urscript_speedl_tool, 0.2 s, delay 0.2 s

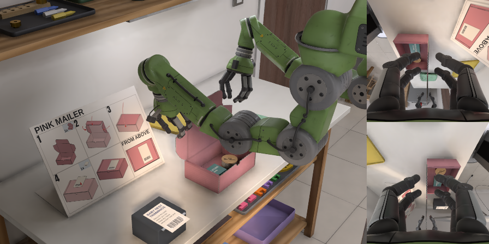R 177 777 1592, -23 94 -27, 78 1 -62, 29, tips 19 -23 147, 18 22 147, -18 22 147, -18 -23 146. L -22 778 1362, 24 93 29, -76 0 65, 30, tips 18 23 147, 18 -23 147, -18 -23 147, -18 23 147. Base. Camera 993, 0 48 88, 100 0 0

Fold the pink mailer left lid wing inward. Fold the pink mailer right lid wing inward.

speedl(in_tool([-0.004, 0.004, -0.001, 0.00, 0.01, 0.00]), a=5) # right
rq_move(196) # right
set_thumb([0.000, 0.000, 0.000]) # right
set_index([0.000, 0.000, 0.000]) # right
set_middle([0.000, 0.000, 0.000]) # right
set_ring([0.000, 0.000, 0.000]) # right
speedl(in_tool([0.000, -0.002, -0.001, 0.00, 0.00, 0.00]), a=5) # left
rq_move(194) # left
set_thumb([0.000, 0.000, 0.000]) # left
set_index([0.000, 0.000, 0.000]) # left
set_middle([0.000, 0.000, 0.000]) # left
set_ring([0.000, 0.000, 0.000]) # left
set_base([0.000, 0.000, 0.00])
